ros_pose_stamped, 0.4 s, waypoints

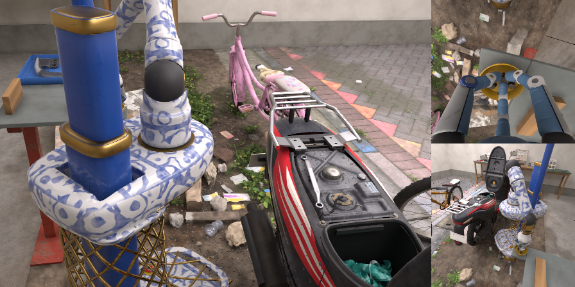R 217 454 29, -1 0 -100, -57 82 0, 9, tips 0 -12 145, 11 6 145, -11 6 145. Base. Camera -671 -775 705, 68 55 -49, 64 -76 3
pose: {position: {x: 0.2170, y: 0.4542, z: 0.0288}, orientation: {x: 0.298, y: -0.955, z: 0.000, w: 0.003}}
gripper: {position: 0.0092}
thumb: {thumb_x: 0.0000, thumb_y: -0.0123, thumb_z: 0.1455}
index: {index_x: 0.0110, index_y: 0.0064, index_z: 0.1455}
middle: {middle_x: -0.0111, middle_y: 0.0063, middle_z: 0.1453}
base: {forward: 0.0000, left: 0.0000, turn_left: 0.000}

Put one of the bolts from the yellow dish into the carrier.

pose: {position: {x: 0.2217, y: 0.4455, z: 0.0726}, orientation: {x: 0.298, y: -0.955, z: 0.001, w: 0.003}}
gripper: {position: 0.0000}
thumb: {thumb_x: 0.0000, thumb_y: -0.0080, thumb_z: 0.1433}
index: {index_x: 0.0050, index_y: 0.0024, index_z: 0.1425}
middle: {middle_x: -0.0050, middle_y: 0.0033, middle_z: 0.1423}
base: {forward: 0.0001, left: -0.0001, turn_left: 0.000}
